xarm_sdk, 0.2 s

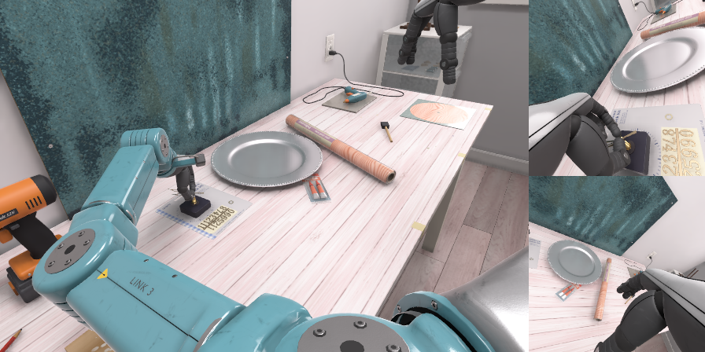R 543 -58 1102, 0 0 -100, 100 0 0, 96, tips 15 -12 123, 21 106 124, 4 106 125. L 724 355 792, 1 -17 -99, -100 7 -2, 0, tips 18 -35 106, 19 -53 108, 7 -44 67. Camera 57 296 1254, 83 -14 -54, -19 -98 -3
right.set_servo_cartesian([543.5, -57.9, 1102.4, 180.0, 0.0, 90.0])
right.set_gripper_position(850)
right.move_thumb(15.0, -12.0, 123.1)
right.move_index(21.2, 105.6, 124.3)
right.move_middle(4.0, 106.3, 125.3)
left.set_servo_cartesian([724.0, 354.9, 792.1, -178.8, -9.6, -94.3])
left.set_gripper_position(0)
left.move_thumb(17.6, -35.4, 105.9)
left.move_index(19.4, -52.9, 107.7)
left.move_middle(6.8, -44.2, 66.6)

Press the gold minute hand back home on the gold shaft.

right.set_servo_cartesian([543.6, -57.8, 1102.0, 180.0, 0.0, 90.0])
left.set_servo_cartesian([723.9, 355.0, 790.7, -178.9, -9.6, -94.2])
left.move_thumb(17.6, -34.4, 105.9)
left.move_index(19.4, -53.9, 107.7)
left.move_middle(6.8, -44.2, 65.6)
